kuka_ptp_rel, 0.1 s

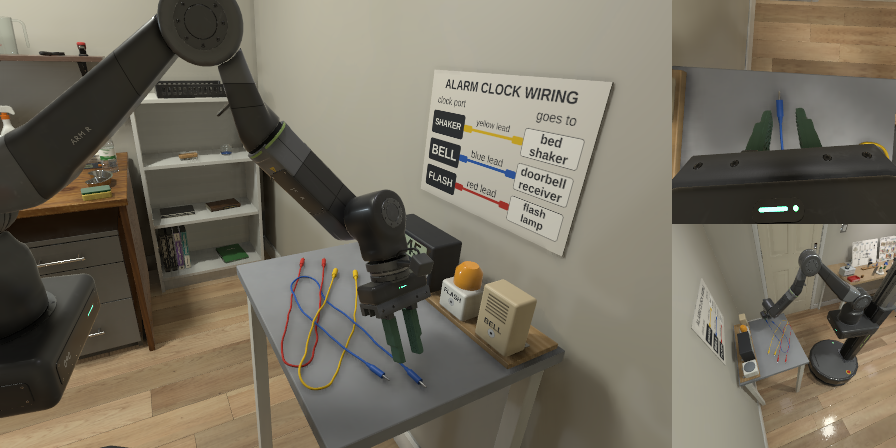R joints 4 62 74 -40 40 99, 687 -183 52, 14 -42 -90, -95 -31 0, 29. Torso joints 478. Base. Camera 427 -626 489, 27 88 -40, 96 -28 2

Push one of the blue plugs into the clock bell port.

PTP_REL {A1 0.23, A2 0.79, A3 -0.85, A4 -0.09, A5 0.23, A6 -0.03}
